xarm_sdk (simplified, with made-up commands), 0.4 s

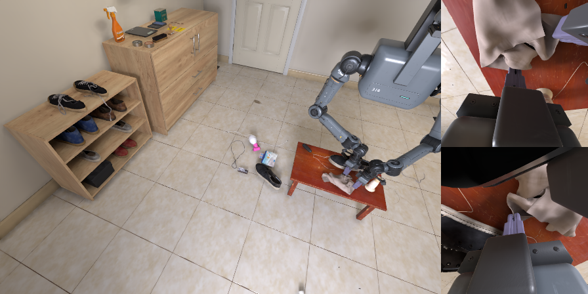R 182 33 273, 8 4 -100, 87 -49 5, 2. L 269 101 273, 3 -8 -100, -95 32 -5, 2. Base. Camera 1383 -328 1405, -61 -32 -72, -49 87 3
right.set_servo_cartesian([182.4, 33.1, 273.0, 177.1, -4.3, 61.1])
right.set_gripper_position(17)
left.set_servo_cartesian([269.5, 100.8, 272.7, -177.0, -4.0, -108.9])
left.set_gripper_position(19)
base.move(0.0, 0.0, 0.0)

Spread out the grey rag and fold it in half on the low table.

right.set_servo_cartesian([182.0, 33.5, 283.3, 177.0, -4.2, 61.2])
right.set_gripper_position(4)
left.set_servo_cartesian([269.3, 101.7, 282.6, -177.1, -3.9, -108.8])
left.set_gripper_position(3)
base.move(-0.1, 0.0, 0.0)
